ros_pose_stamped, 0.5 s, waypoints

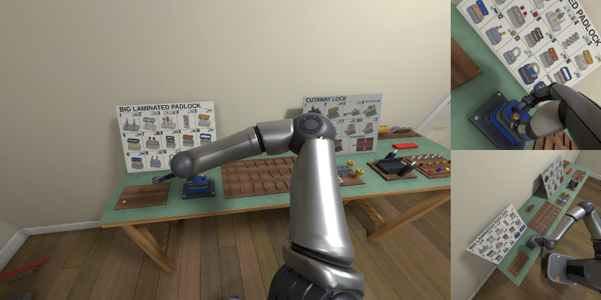R 507 -135 85, 1 0 -100, 90 -43 1, 21, tips 13 24 105, 20 55 105, 6 59 105, -8 34 55. Base. Head -32 40. Camera 123 -47 542, 65 -41 -64, -53 -85 0
pose: {position: {x: 0.5074, y: -0.1354, z: 0.0854}, orientation: {x: 0.846, y: 0.533, z: 0.002, w: 0.002}}
gripper: {position: 0.0208}
thumb: {thumb_x: 0.0128, thumb_y: 0.0236, thumb_z: 0.1048}
index: {index_x: 0.0198, index_y: 0.0551, index_z: 0.1055}
middle: {middle_x: 0.0058, middle_y: 0.0588, middle_z: 0.1055}
ring: {ring_x: -0.0084, ring_y: 0.0340, ring_z: 0.0554}
base: {forward: 0.0000, left: 0.0000, turn_left: 0.000}
head: {pan: -0.559, tilt: 0.697}

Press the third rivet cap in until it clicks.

pose: {position: {x: 0.5229, y: -0.1444, z: 0.0903}, orientation: {x: 0.846, y: 0.533, z: 0.001, w: -0.002}}
gripper: {position: 0.0192}
thumb: {thumb_x: 0.0130, thumb_y: 0.0239, thumb_z: 0.1049}
index: {index_x: 0.0198, index_y: 0.0556, index_z: 0.1054}
middle: {middle_x: 0.0053, middle_y: 0.0563, middle_z: 0.1055}
ring: {ring_x: -0.0086, ring_y: 0.0341, ring_z: 0.0553}
base: {forward: -0.0001, left: -0.0001, turn_left: 0.000}
head: {pan: -0.556, tilt: 0.697}
